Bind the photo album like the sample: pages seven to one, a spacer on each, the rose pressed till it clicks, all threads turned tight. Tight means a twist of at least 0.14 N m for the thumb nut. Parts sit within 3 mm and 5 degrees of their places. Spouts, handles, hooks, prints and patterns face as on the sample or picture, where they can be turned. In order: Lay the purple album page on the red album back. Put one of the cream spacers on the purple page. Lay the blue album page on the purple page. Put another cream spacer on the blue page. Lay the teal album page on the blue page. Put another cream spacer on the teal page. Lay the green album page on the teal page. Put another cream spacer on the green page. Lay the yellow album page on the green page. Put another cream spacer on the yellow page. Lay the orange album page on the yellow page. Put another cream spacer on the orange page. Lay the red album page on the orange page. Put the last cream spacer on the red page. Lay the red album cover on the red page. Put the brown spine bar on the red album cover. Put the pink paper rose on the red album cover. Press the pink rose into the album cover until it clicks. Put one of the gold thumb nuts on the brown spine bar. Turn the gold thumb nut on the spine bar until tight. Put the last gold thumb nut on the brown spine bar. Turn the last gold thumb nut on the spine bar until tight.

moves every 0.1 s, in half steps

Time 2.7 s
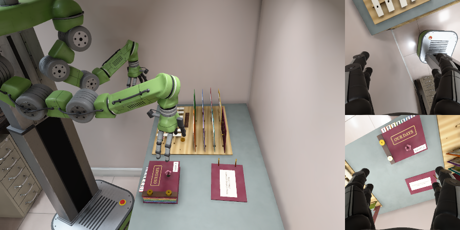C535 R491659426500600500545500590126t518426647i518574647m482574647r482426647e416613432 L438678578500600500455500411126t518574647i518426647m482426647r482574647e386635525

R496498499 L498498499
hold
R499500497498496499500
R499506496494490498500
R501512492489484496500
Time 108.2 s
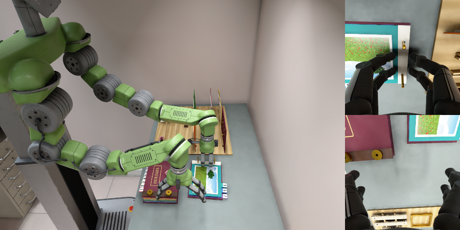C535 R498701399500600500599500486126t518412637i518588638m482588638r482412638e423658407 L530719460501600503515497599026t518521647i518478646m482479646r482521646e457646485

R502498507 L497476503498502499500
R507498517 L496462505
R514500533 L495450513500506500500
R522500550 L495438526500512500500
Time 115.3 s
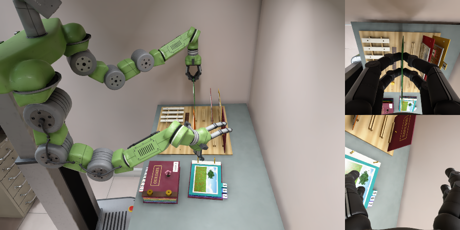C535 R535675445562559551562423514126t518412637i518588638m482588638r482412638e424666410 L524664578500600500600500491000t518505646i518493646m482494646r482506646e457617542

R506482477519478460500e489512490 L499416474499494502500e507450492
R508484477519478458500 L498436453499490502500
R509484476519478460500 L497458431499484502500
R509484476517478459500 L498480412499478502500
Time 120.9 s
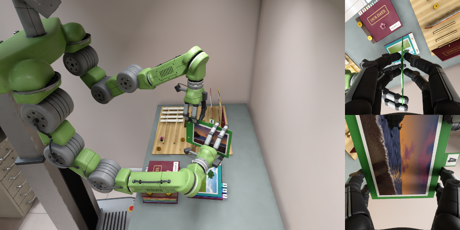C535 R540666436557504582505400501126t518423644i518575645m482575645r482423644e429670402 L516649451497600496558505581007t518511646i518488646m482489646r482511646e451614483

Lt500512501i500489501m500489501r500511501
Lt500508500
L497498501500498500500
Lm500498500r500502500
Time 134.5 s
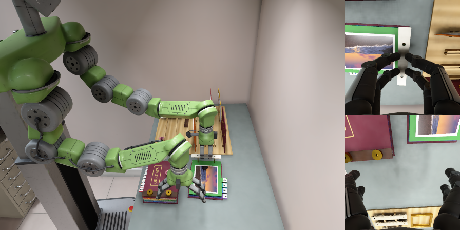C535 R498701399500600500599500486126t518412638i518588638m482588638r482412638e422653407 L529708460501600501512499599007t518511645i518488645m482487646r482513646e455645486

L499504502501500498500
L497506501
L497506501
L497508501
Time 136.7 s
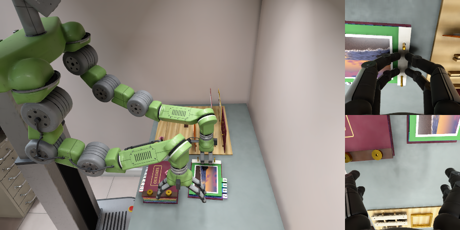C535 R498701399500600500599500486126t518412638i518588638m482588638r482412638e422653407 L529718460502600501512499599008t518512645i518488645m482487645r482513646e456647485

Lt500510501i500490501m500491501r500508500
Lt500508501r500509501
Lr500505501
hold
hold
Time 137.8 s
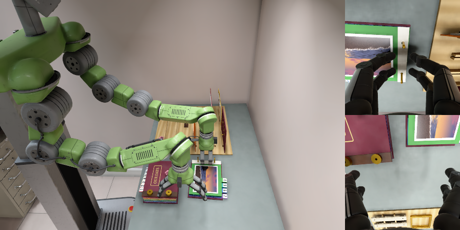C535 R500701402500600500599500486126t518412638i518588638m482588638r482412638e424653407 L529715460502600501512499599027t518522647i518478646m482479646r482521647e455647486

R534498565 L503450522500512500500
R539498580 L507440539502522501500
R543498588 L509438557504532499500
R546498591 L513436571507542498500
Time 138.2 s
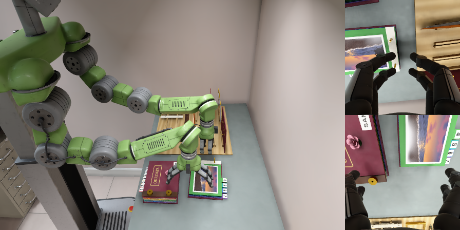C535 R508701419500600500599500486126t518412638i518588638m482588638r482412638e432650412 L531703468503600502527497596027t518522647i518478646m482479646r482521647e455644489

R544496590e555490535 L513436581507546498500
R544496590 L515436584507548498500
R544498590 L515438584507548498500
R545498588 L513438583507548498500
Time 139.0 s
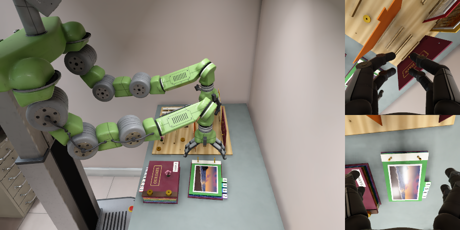C535 R527701454499600499599501486126t518412638i518588638m482588638r482412638e454641429 L539679506511599506584488553027t518522647i518478646m482479646r482521647e456633505

R508498518 L518484598504550495500
R502498507 L517490600505550493500
L519494600503548492500
L522498597503546492500
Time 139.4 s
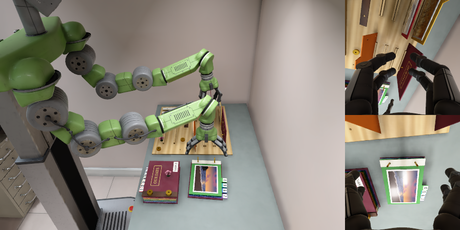C535 R529701457500600500599500486126t518412638i518588638m482588638r482412638e456640430 L544677528517599502597483518027t518522647i518478646m482479646r482521647e458630516

L525500583502540494500
L528502565502532494500
L525504543501522496500
L520504520501512496500
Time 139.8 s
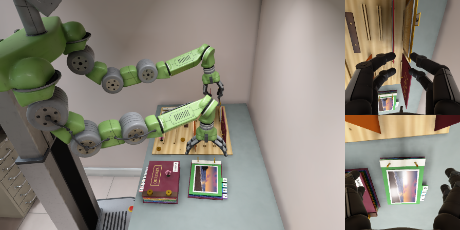C535 R529701457500600500599500486126t518412638i518588638m482588638r482412638e456640430 L550678543520598498598480494027t518522647i518478646m482479646r482521647e463625525

L513502505
hold
L497496497500500500500
hold
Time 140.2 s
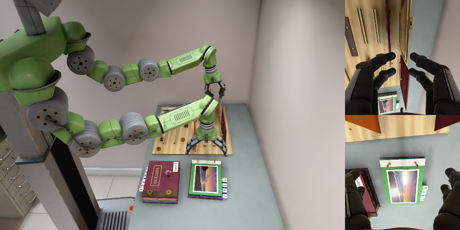C535 R529701457500600500599500486126t518412638i518588638m482588638r482412638e456640430 L552678544520598498598479492027t518522647i518478646m482479646r482521647e464624526

L497498497
L501500496t500495500i500505500m500505500r500495500
L508502495
L515508495t500495500r500495500
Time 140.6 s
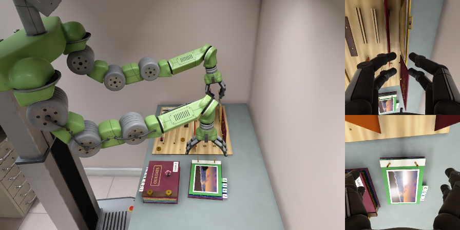C535 R529701457500600500599500486126t518412638i518588638m482588638r482412638e456640430 L553679544520598498598480492021t518518647i518481647m482481646r482519647e465623526

L519516494t500499499r500497499
L520524492501500498500t500494498i500508497m500508497r500491497
L515534493t500499500i500502500m500502500r500498500
Re504496501 L508538496t500495498i500508497m500508497r500492497e513518500
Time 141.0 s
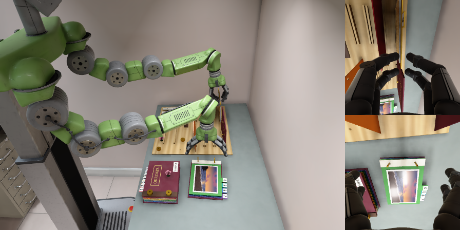C535 R529701457500600500599500486126t518412638i518588638m482588638r482412638e456640430 L558685543520598498598480492010t518514645i518487645m482487645r482512645e470621526

L501534498t500492497i500512495m500512495r500488495e504522499
Re506498502 L496528499t500501501i500498501m500498501r500503501e504516501
L496516499
L494514498i500490504m500490504r500509504
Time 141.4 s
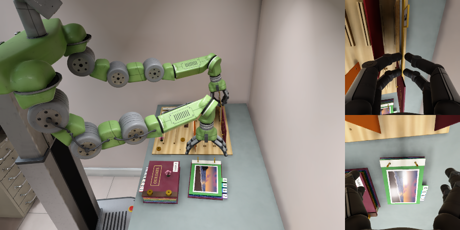C535 R529701457500600500599500486126t518412638i518588638m482588638r482412638e456639430 L559691543521598498597479492007t518513646i518489645m482489645r482511645e470625526

Li500495502m500495502
Li500499501m500498501r500501501
hold
Lm500501500r500499500
hold
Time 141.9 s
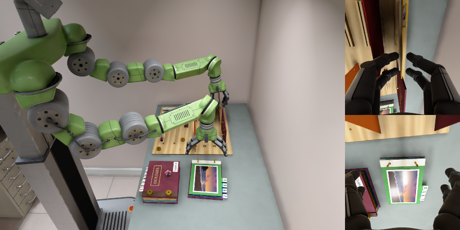C535 R529701457500600500599500486126t518412638i518588638m482588638r482412638e456639430 L559692543521598498597479492013t518515647i518485647m482485647r482515647e470626526

hold
L494496494
hold
hold
Li500501500m500501500r500498500
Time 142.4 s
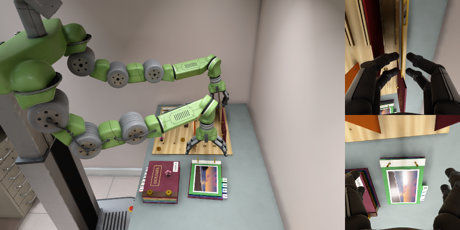C535 R529701457500600500599500486126t518412638i518588638m482588638r482412638e456639430 L559692542521598498597479492013t518515647i518485647m482485647r482515647e470626525

R494496498503498497500 Lt500495500i500506500m500505500r500494500
R492490497505494491500
R491480497510488484500 Lt500495500i500506500m500505500r500494500
R487472495514482478500 Lt500495500i500506500m500506500r500494500
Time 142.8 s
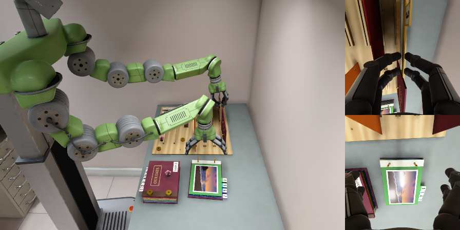C535 R528699457506600504599494491126t518412638i518588638m482588638r482412638e451643428 L559692542521598498597479492004t518510647i518490647m482489647r482510647e470626525

R483466494518478473500 Lt500495500i500506500m500505500r500494500
R481462495522476470500 L495496496t500497500i500501499m500506500r500498499
R482462496522474468500 L495492496t500496497i500509495m500507496r500491495
R482462496522472468500 L496484499t500491495i500517491m500514492r500484491
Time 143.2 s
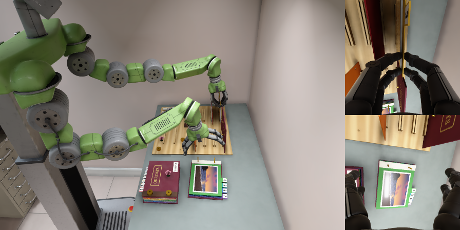C535 R525691457527594522596471506126t518412638i518588638m482588638r482412638e437652421 L558691542521598498597479492000t518508647i518492647m482493647r482508648e470626525

R482462496522472468500 L498464499t500487492i500520489m500519489r500478488
R482462496523472466500 L496446499i500519491m500517491
R482462496523474466500 L496426501
R482464496522474468500 L496412501t500488494i500518491r500481490
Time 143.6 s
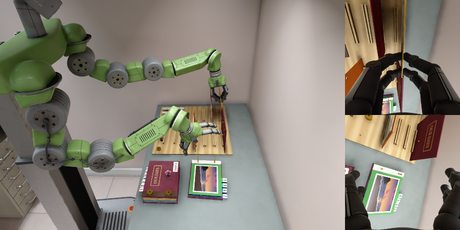C535 R522682457542579544582446518126t518412638i518588638m482588638r482412638e424659414 L558680542521598498597479492000t519507645i518494646m482494646r482506646e470622525

R482468496522474468500 L496400499
R484474496525472466500 L495400496
R484480496525472466500 L497404490500496500500
R484482496522472468500e486512493 L495414483499492502500e511460493
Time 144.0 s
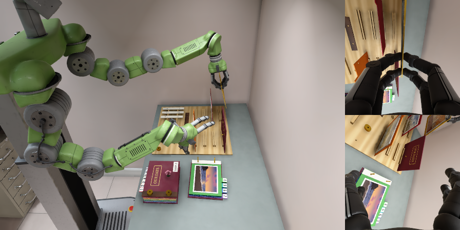C535 R519675457549558566561424521126t518412638i518588638m482588638r482412638e415664410 L558659542521598498597479493000t519507645i518494646m482494646r482506646e470612525

R484484496522472468500e493502495 L490434469499486504500e510476484
R486484497523474466500 L489456454499480504500
R484486496523474466500 L488476438496472505500
R484484496523472466500 L486492427495466507500
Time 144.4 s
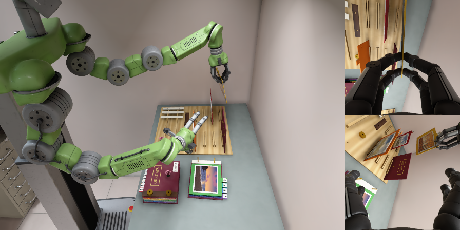C535 R516671457545534583536408518126t518412638i518588638m482588638r482412638e412667408 L556649532519598500598481508000t519507645i518494646m482494646r482506646e471609520

R486484497523472466500 L485498422495464507500
R488484498523474466500 L485498422495464507500
R487484500521476471500 L485500424495466507500
R489486500517480476500 L485498424496466505500e502494460
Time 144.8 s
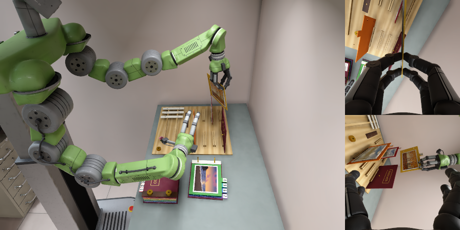C535 R513667457533509594510401506126t518412638i518588638m482588638r482412638e416669407 L554649515514599501593487535000t519507645i518494646m482494646r482506646e471610511

R491490501512486483500 L485496424496464505500
R494492500508492488500 L482498426495464507500
R496494499 L482498426495464507500
R498498499501498498500 L485498424495464507500
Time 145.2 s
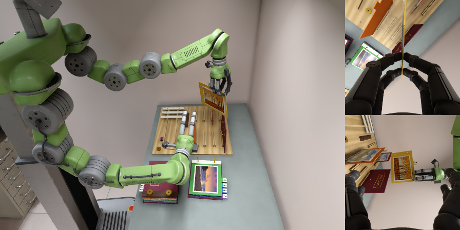C535 R512666457527500596500400500126t518412638i518588638m482588638r482412638e418670406 L551649499509600501580492560000t519507645i518494646m482494646r482506646e471610503

L485498424495466507500
R497500501 L484498426495466507500
L484498426495464507500
L484498426495464507500
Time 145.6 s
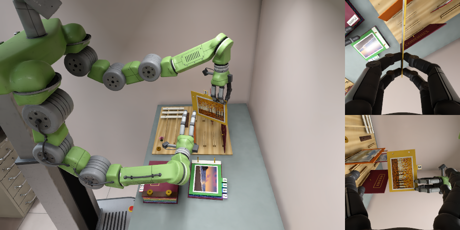C535 R512666457526500597500400500126t518412638i518588638m482588638r482412638e418670406 L548649482504600500561498579000t519507645i518494646m482494646r482506646e472608494

L484498426496464505500
L484498426496466505500
L483498428496468505500
L483498430494470504500
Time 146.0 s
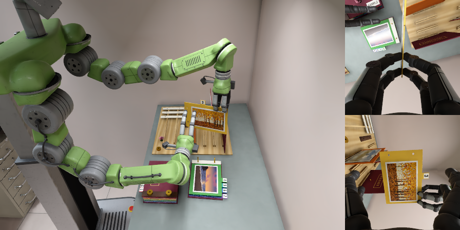C535 R512666457526500597500400500126t518412638i518588638m482588638r482412638e418670406 L545649465500600498538502592000t519507645i518494646m482494646r482506646e473607486

L483498434495478502500
L483498441497486501500
R497498501 L484498450499492502500
L484498460
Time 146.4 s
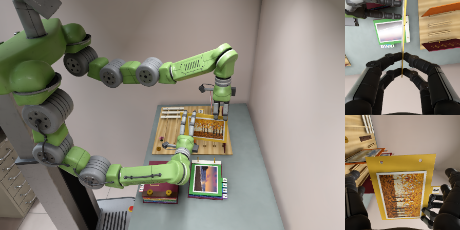C535 R512666457526500597500400500126t518412638i518588638m482588638r482412638e418670406 L542649452499600496526504596000t519507645i518494646m482494646r482506646e472606479

L486498474
L490500486498500499500m500518490
L493498495
hold
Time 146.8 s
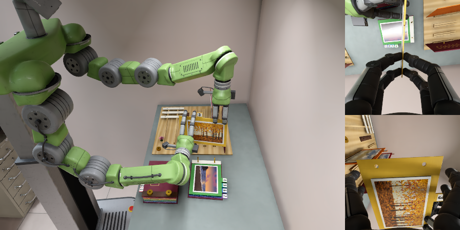C535 R512666457526500597500400500126t518412638i518588638m482588638r482412638e418670406 L541649447499600495526505596000t519507645i518494646m482494646r482506646e472606477

hold
hold
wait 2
R497498503 L495500507
R496500505
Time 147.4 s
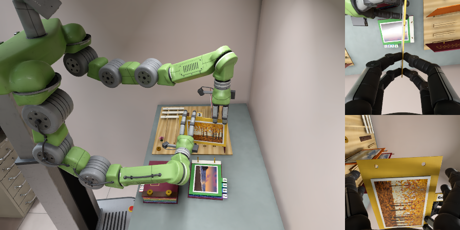C535 R512666457526500597500400500126t518412638i518588638m482588638r482412638e418670406 L541649447499600495526505596000t519507645i518494646m482494646r482506646e472606477

L495498507
hold
R497498501
Ri500501499
R497500501498502499500t500506504i500496503m500494504r500506504
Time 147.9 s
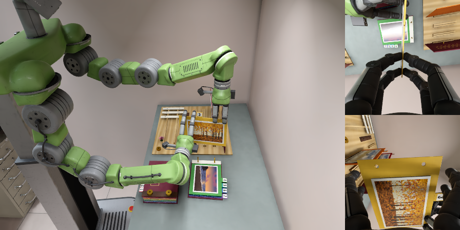C535 R512666457526500596500400500126t518412638i518588637m482588638r482412638e418670406 L541649448499600495526505596000t519507645i518494646m482494646r482506646e472606478

R495502502494504498500t500511507i500490507m500488507r500512507
R495502502t500511507m500488507r500512507
Rt500510506i500489507m500489506r500511506 L495498502
Rt500508503i500489504m500496501r500509503
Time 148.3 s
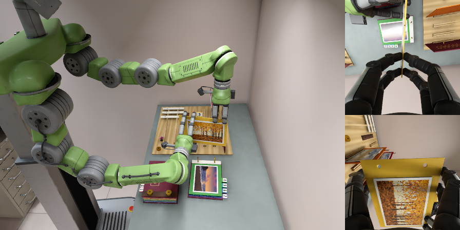C535 R511666457528502596499400502126t518423645i518579644m482578644r482422644e417671407 L541649448499600495526505596000t519507646i518494646m482493646r482506646e472606478

Rt500496497i500499500m500499500r500498499
Rt500501499i500492503m500491503r500506502
Rt500507502i500484505m500482506r500515505
Rt500513505i500477507m500477507r500522507
Ri500480506m500479506r500522507
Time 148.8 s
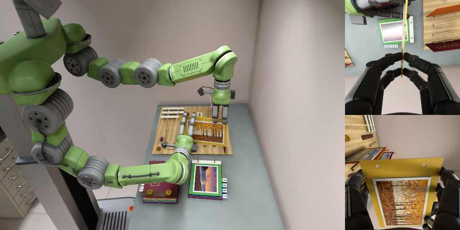C535 R511666457528502596499400502126t518423644i518575645m482575645r482423644e417671407 L541649448499600495526505596000t518507646i518494646m482493646r482506646e472606478

Rm500480506 Lt500488494i500516492m500517491r500482491
Lt500494497i500508496m500509496r500491496
Lt500501500i500500501m500501500r500500501
Li500499500m500499500r500501500
Lt500502500i500498500m500499500r500502500
Li500498499m500498499r500502499
Lt500503499i500497499m500497499r500503499
Lt500509500i500490500m500491500r500510500
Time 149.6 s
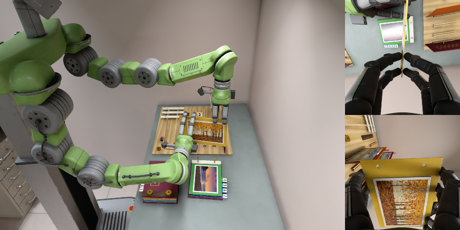C535 R511666457528502596499400502126t518423644i518575645m482575645r482423644e417671407 L541649448499600495526505596002t519510646i518491646m482490646r482509646e472606478

Lt500511501i500487501m500488501r500512501
Lr500511501
Lr500506500
hold
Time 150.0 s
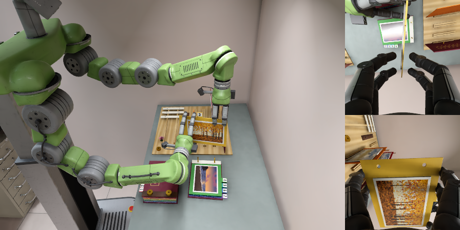C535 R511666457528502596499400502126t518423644i518575645m482575645r482423644e417671407 L541649448499600495526505596025t518521647i518479647m482479647r482520647e472606478

Lt500501500
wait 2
R497504501
R497512501
R497522501497502501500
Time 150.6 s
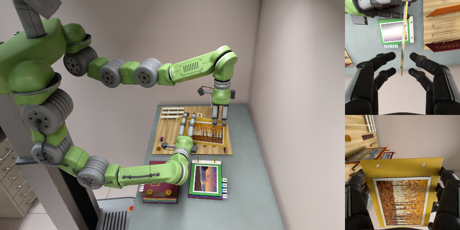C535 R511668457528502596499400502126t518423644i518575645m482575645r482423644e417671407 L541649448499600495526505596026t518521647i518479647m482479647r482521647e472606478

R497530501496506505500
R497532501492510510500 L497498508
R498530499488514517500 L498498516
R501524498485520524500 L500500530
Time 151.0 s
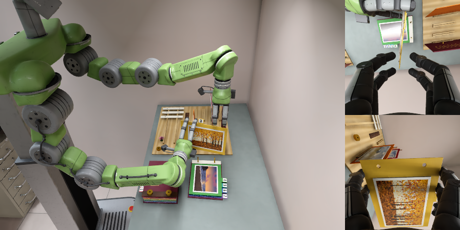C535 R512675457534510594508401508126t518423644i518575645m482575645r482423644e413672407 L541649449499600495526505596026t518521647i518479647m482479647r482521647e472606478

R501516498481524529500 L502502543
R498512499478524530500 L496508558
R501512498478526530500e489496502 L487514572500498500500e486524538
R501512498480526531500e495504502 L474524578502496501500e472526543
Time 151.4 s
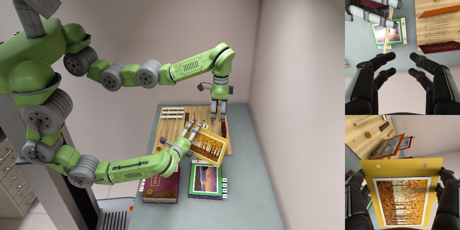C535 R513679456545532583533407518126t518423644i518575645m482575645r482423644e408670408 L541651461499600495525505597026t518521647i518479647m482479647r482521647e471611485

R501512498480526531500e497506501 L465530581e460530545
R501512498478526530500e499504502 L458534583502498501500e454534545
R503510497478526532500m500481506r500522507e506500500 L453536583502496501500e452540544
R503510497480526533500e516496504 L451538582502496501500e453544543
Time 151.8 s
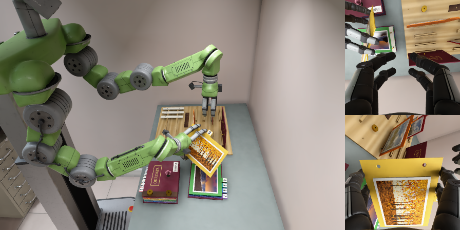C535 R513683455550555567558421522126t518423644i518575645m482575645r482423644e408671409 L533659478500600496523504597027t518521647i518479647m482479647r482521647e461619495

R503512497480526533500e518498504 L451540582502496501500e454542541
R503516497478524532500e519498505 L453540583502496501500e454536539
R505520498478524532500e523496508 L454540581502496501500e453526536
R507522498480526533500 L454540581
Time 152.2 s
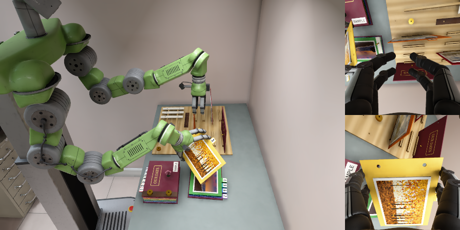C535 R514688453545576547578441520126t518423644i518575645m482576645r482423644e415669412 L523668496500600497520503598027t518521647i518479647m482479647r482521647e449628504

R506526496480526533500 L454540581501496503500
R506528496480524533500 L454540581502496501500
R506528496480526531500 L454538581502496501500
R506530496478526530500 L452538580502496501500
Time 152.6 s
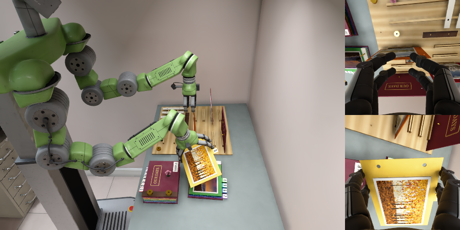C535 R516695452531591527593465509126t518423644i518575645m482576645r482423644e426663416 L513677515500600497517503598027t518521647i518479647m482479647r482521647e439635511

R506530496478524530500 L454538581502496501500
R506532496480524531500 L454540581
R506534496480524531500 L454538581502496501500
R504534495482522526500 L453538579504496501500
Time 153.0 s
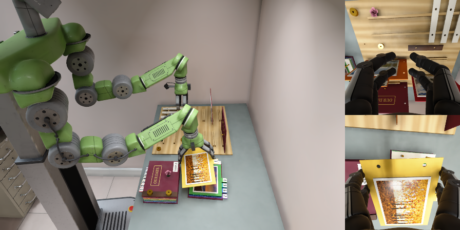C535 R517703451511599508599490495126t518423644i518575645m482576645r482423644e438656422 L503685533500600497514502599027t518521647i518479647m482479647r482521647e430641516

R504534495487518519500 L453540579504496501500
R501532496491510514500 L453540579502496501500
R499524497495504507500 L455538579502496501500
R497514497497502501500 L458544570
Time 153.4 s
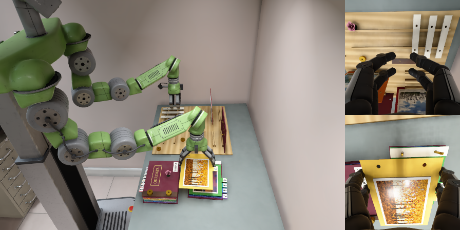C535 R517710450500600500599500486126t518423644i518575645m482576645r482423644e444653425 L493694551500600499512501599027t518521647i518479647m482479647r482521647e424646521

L465552557502496501500
R498498499 L474558542
L484556526503498499500
L492546512503498499500
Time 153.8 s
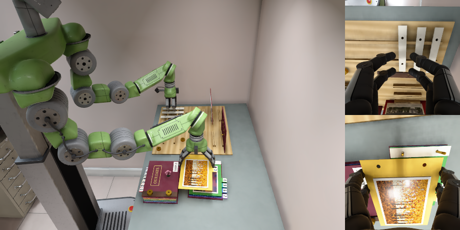C535 R517710450500600500599500486126t518423644i518575645m482576645r482423644e444653425 L488707561500600499510501600027t518521647i518479647m482479647r482521647e421653523

L495534502
L498518499
hold
hold
